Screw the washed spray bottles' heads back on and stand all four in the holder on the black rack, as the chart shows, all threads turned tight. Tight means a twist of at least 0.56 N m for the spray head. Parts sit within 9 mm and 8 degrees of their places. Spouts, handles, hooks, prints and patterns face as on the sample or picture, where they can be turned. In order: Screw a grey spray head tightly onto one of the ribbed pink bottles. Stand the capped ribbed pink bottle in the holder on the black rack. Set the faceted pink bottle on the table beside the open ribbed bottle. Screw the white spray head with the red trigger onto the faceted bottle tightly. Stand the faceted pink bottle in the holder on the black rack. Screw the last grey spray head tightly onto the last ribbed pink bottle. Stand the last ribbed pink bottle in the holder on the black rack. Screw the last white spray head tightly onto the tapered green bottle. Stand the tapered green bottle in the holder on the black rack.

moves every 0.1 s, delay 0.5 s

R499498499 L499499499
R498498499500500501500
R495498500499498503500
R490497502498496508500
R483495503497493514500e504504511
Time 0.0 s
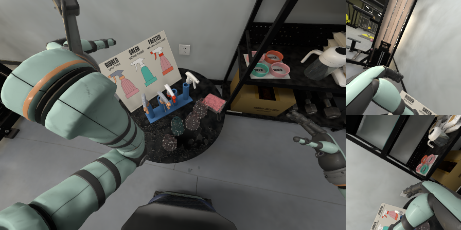C563 R574578277419484556550532581081t513490603i518589604m503590605e600590160 L453537312513534593599497487081t513510603i518411604m503411605e462595264 E508536

R477492503495490520500e507504515
R471491503493487525500e507506519
R466489503491484529500e507507523
R462486502488480533500e508506526
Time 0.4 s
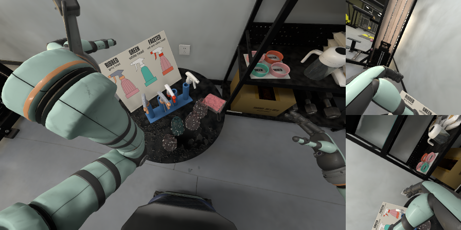C563 R572578277419479554545537581081t513490603i518589604m503590605e600591161 L453537312513534593599497487081t513510603i518411604m503411605e462595264 E508536

R459485500484477536500e508506530
R458484498479474538500e509505533
R457483496475470539500e510504536
R458483495471467540500e509502539
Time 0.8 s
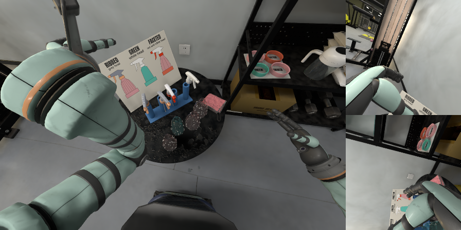C563 R560573278422454542511556582081t513490603i518589604m503590605e603593168 L453537311513534593599497487081t513510603i518411604m503411605e462594264 E508536

R459484494466465539500e509499541 L499498499
R461486493461463537500e509496542
R463489492457461534500e509494543
R466493493454460531500e509491544
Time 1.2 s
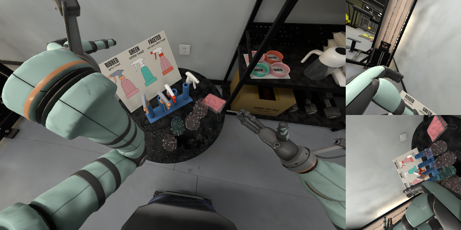C563 R542566278444425535446565554081t513490603i518589604m503590605e606596182 L453537311513534593599497487081t513510603i518411604m503411605e462595264 E508536

R469497495450460529500e508487544
R473500497447461526500e508483543
R477502498446463523500e508480540
R481506501444466521500e507477538
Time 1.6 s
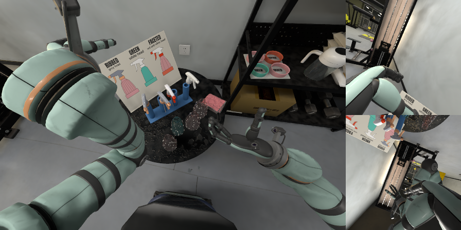C563 R526561276466425556406528480081t513490603i518589604m503590605e610595199 L453537311513534593599497487081t513510603i518411604m503411605e462595264 E508536

R485510505442470519500e506475535
R490514509442475517500e506474532
R494519512442480515500e505473529
R498523515443486513500e505473525
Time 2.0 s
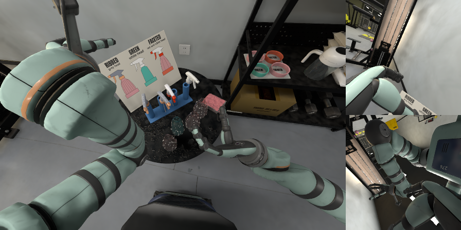C563 R513562275449464578437454438081t513490603i518589604m503590605e613588216 L453537311513534593599497487081t513510603i518411604m503411605e462594264 E508536

R503527516445492512500e504473521
R508531517448497511500e504473518
R513532517451502509500e503474515
R516532516455507507500e503476512
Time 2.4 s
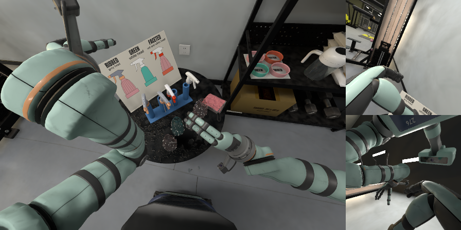C563 R508571279422512562476404489081t513490603i518589604m503590605e616577230 L453537311513534593599497487081t513510603i518411604m503411605e462594264 E508536

R519531514459510506500e502477510
R522529512463512506500e502478509
R523527510468513505500e502481507
R523524508473513503500e501484506
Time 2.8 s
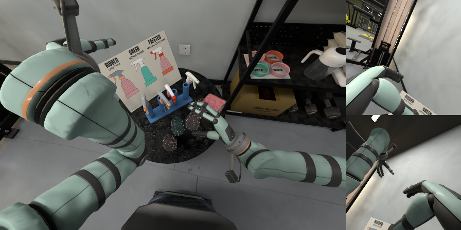C563 R511586286414537535492422562081t513490603i518589604m503590605e617566238 L453537311513534593599497487081t513510603i518411604m503411605e462594264 E508536

R521519505478512502500e500485505
R518515503483511502500e500489503
R514511502487509501500e499492503
R509507501492506501500e499495503
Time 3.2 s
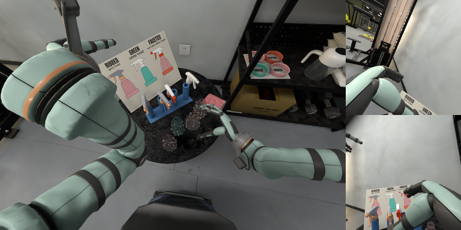C563 R521600291415545526512469594081t513490603i518589604m503590605e619556242 L453537311513534593599497487081t513510603i518411604m503411605e462594264 E508536

R504503500496503500500e499498502
hold
hold
hold
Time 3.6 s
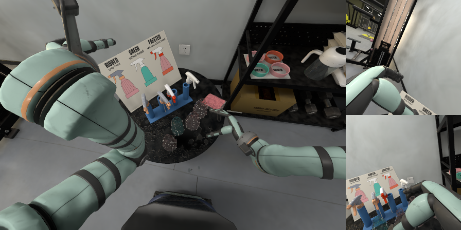C563 R529608293417549527529496596081t513490603i518589604m503590605e619551243 L453537311513534593599497487081t513510603i518411604m503411605e462594264 E508536

hold
hold
R499497499
hold
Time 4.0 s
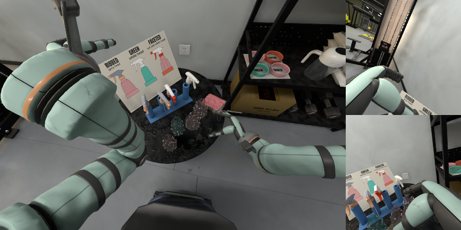C563 R530609294418550527531500595081t513490603i518589604m503590605e619551243 L453537311513534593599497487081t513510603i518411604m503411605e462595264 E508536

hold
R499498499
B501497502
B505490509
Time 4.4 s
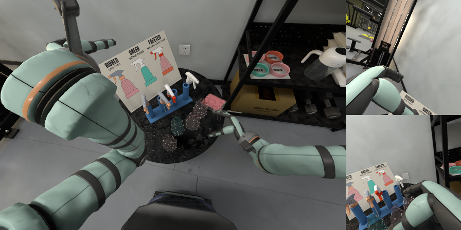C563 R530609293418550527531500595081t513490603i518589604m503590605e619551243 L453537311513534593599497487081t513510603i518411604m503411605e462595264 E508536

B510480518
B515469526
B520461534
B524455540
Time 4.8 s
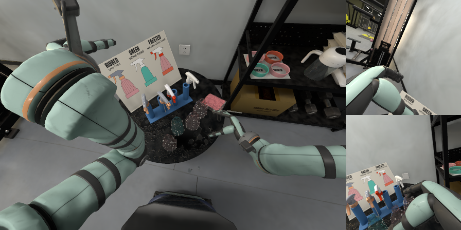C563 R530609293418550527531500595081t513490603i518589604m503590605e620550243 L453537311513534593599497487081t513510603i518411604m503411605e462595264 E508536

B526449545
B529445548
B530443550
B530444550
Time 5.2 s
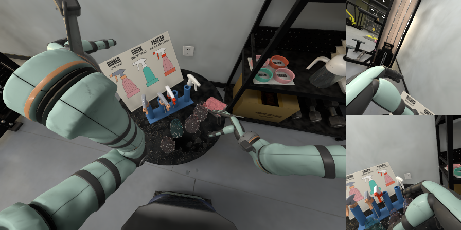C563 R530609294418550527531500595081t513490603i518589604m503590605e619551243 L453537312513534593599497487081t513510603i518411604m503411605e462595264 E508536

B529446548
B527449545
B523454540
B519461534
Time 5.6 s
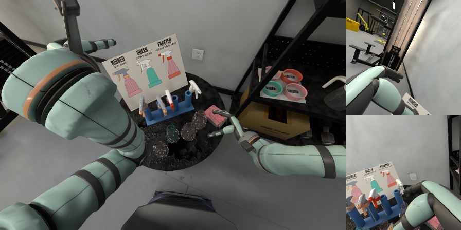C563 R530609294418550527531500595081t513490603i518589604m503590605e619550243 L453537312513534593599497487081t513510603i518411604m503411605e462595264 E508536

B515469527
B511479519
B506489510
hold
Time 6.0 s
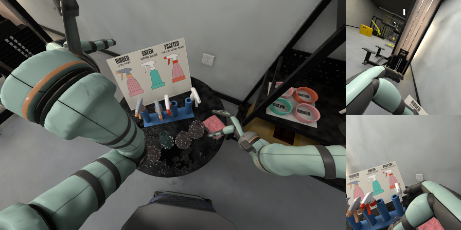C563 R530609293418550527531500595081t513490603i518589604m503590605e618550243 L452537311513535593599497487081t513510603i518411604m503411605e461594264 E508536

hold
hold
hold
hold
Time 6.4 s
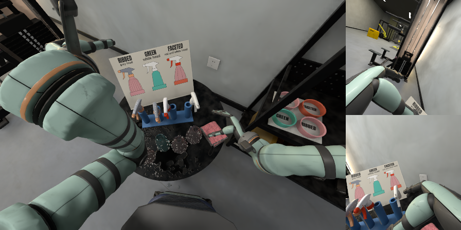C563 R530609293418550527531500595081t513490603i518589604m503590605e618550243 L452537311513535593599497487081t513510603i518411604m503411605e461594264 E508536

hold
hold
E498500
E482499
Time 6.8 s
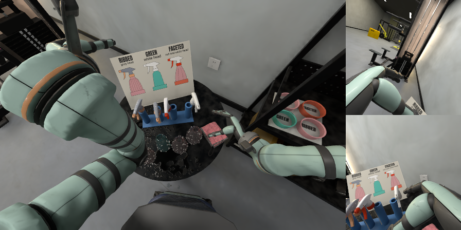C563 R530609293418550527531500595081t513490603i518589604m503590605e619550243 L453537311513534593599497487081t513510603i518411604m503411605e462595264 E508536

E456497
E433496
E428496
E445497
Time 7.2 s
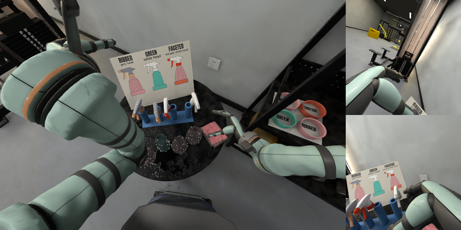C563 R530609293418550527531500595081t513490603i518589604m503590605e619550243 L453537311513534593599497487081t513510603i518411604m503411605e462595264 E508536

hold
hold
hold
hold
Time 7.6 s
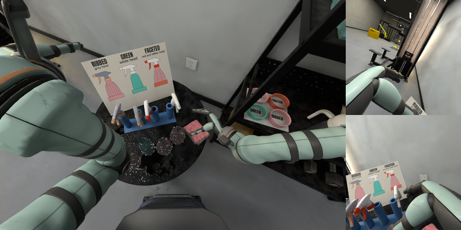C562 R514609298414550509511500599081t513490603i518589604m503590605e612551267 L435537299494534594600497508081t513510603i518411604m503411605e454595255 E495535

hold
hold
hold
hold
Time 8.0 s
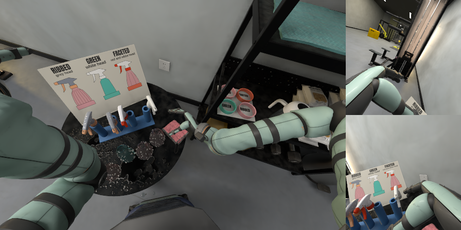C561 R507609299413550501501500600081t513490603i518589604m503590605e607551277 L428537293485534593598497517081t513510603i518411604m503411605e451595250 E488534

R500499499
Re502506498 L499500499
R499499499
R499500499 L500500499
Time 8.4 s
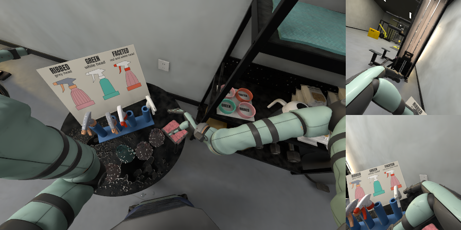C561 R507609299413550501501500600081t513490603i518589604m503590605e607551277 L428537293485534593598497517081t513510603i518411604m503411605e451595250 E488534

Re501506498
R500500499 L499500499
R500501499e502507499 L499501499
Re501508499 L499501499
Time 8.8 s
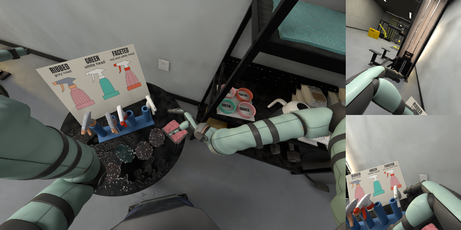C562 R507609299413550501501500600081t513490603i518589604m503590605e608552276 L428537293485534593598497517081t513510603i518411604m503411605e451595250 E488534

R499501499 L500501499
L500500499
R500501499e501507499 L499501498e499504501
R500501499e502510499 L499502498e500505503
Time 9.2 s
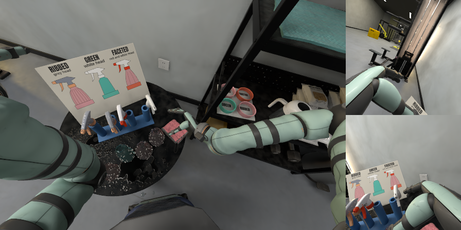C562 R507609298413550501501500600081t513490603i518589604m503590605e609553275 L428537292485534593598497517081t513510603i518411604m503411605e451595250 E488534

R499501500e501508500 L500502500e500504503
R499501500e501506500 L500500500e500503502
R500501498e501506499 L500500499e505504500
R500501499e501506500 L500501499500500499500e523505495
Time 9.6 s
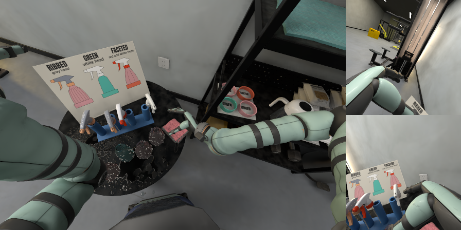C562 R507608297413550501501500600081t513490603i518589604m503590605e610554274 L428537291485534593598497517081t513510603i518411604m503411605e451594250 E488534

Re500506500 L499502499500500500500e534504490
R500500499 L499502499e521505492
R499501499 L499503500e505505497
R499501499 L499504500499500500500e499506499
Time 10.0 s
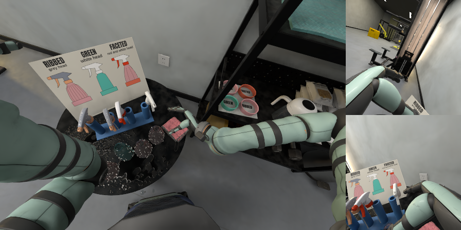C563 R508607296413550501501500600081t513490603i518589604m503590605e611554272 L428535290485534593598497517081t513510603i518411604m503411605e452593250 E488534

R499500499e501507499 L499504500e498505499
R500500499e501507498 L499502500e498504499
Re500505499 L499502500e498504499
R499499499 L499502500e499504499
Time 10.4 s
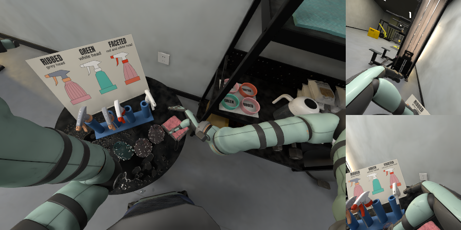C563 R508606295413550501502500600081t513490603i518589604m503590605e611554270 L428535290485535593599497517081t513510603i518411604m503411605e463592247 E488534

R499499499 L499501499e499503499
L499500499e499502499
R499499499e501505498 Le498502499
L499500499
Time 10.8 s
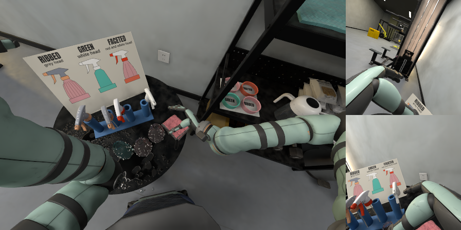C564 R508605294413550502502500600081t513490603i518589604m503590605e612555269 L429535290485536592599497517081t513510603i518411604m503411605e463592246 E488534

hold
hold
hold
Rt500498500i500503499m500501500
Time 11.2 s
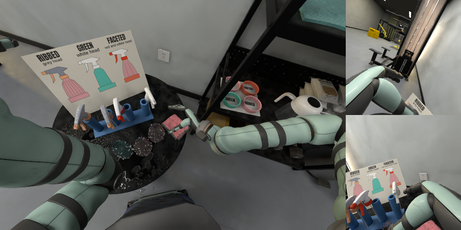C564 R508605294413550502502500600081t513490603i518589604m503590605e613555268 L429535289485536592599497517081t513510603i518411604m503411605e463593246 E488534

Rt500492496i500509495m500506497
Rt498486492i500515491m500513492
R500498499t500483488i500516489m500516489
Rt499487490i500514489m500515489
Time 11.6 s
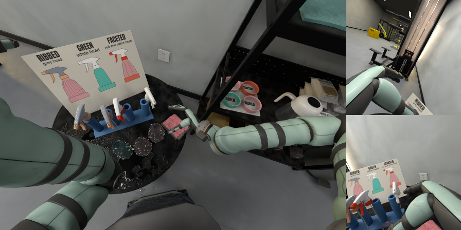C564 R508605294413550502502500600081t513490603i518589604m503590605e613556268 L428536289485536592599497517081t513510603i518411604m503411605e463593246 E488534

Ri500508492
Rt499497497i500505494
Rt501499498
R499499499t502500500i500497502m500498501 L500499499499500500500t500499501i500501501m500502500
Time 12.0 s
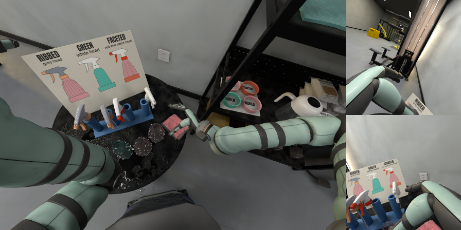C564 R508605294413550502502500600081t512476596i518601599m503601598e613555268 L428536289485536592599497517081t513510603i518411604m503411605e463593245 E488534

R500507499t501506505i500490507m500492506 L503501504495504504500t500493501i500507501m500507500e491502501
R502518499500499500500t500511509i500487509m500488509 L506505511490510509500t500489501i500512501m500512500e479504502
R504530499500497500500t500511508i500488508m500488508 L508509517484516514500t500486501i500510500m500512500e471505503
R506541499500496500500i500489507m500488508 L510511521481519517500t500495500i500506499m500506500e471503504
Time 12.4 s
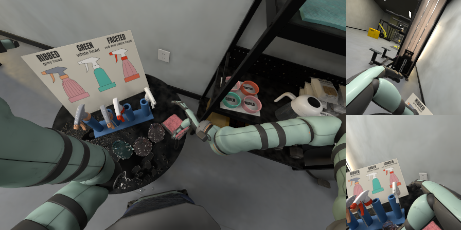C564 R508605294413550502502500600081t511469590i518610590m503610591e613555268 L428536289485536592599497517081t513510603i518411604m503411605e463593245 E488534

R507546499500497500500t500504503i500491506m500490506 L511513521480520518500t500496500i500500499m500505500e476503502
R506545499500497499500t500504502i500496503m500495503 L511516520480521519500t500497500i500503500m500504500
R505536499500497499500t500505503i500497502m500496502 L510517518480522519500t500491500i500504500m500503500
R504525499t500507503 L509519516480522518500t500499500i500500499m500501500
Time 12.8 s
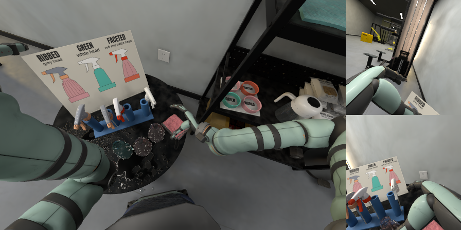C564 R509613294413550500499500600081t512478597i518598599m503600599e613560266 L431539294492548587599511502065t513500605i518423606m503422605e456594247 E488534

R502513499t500503500i500493502m500495501 L507520514480522518500t500496500i500502500m500502500
R500504499500500500500t500499499i500501500m500499500 L506522513481523518500t500502500i501500500m500501500e479502498
Rt500502501i500501499 L505523511481523517500i500501500e476501498
Rt500512503i500496501m500497500 L503523509481524517500e478500498
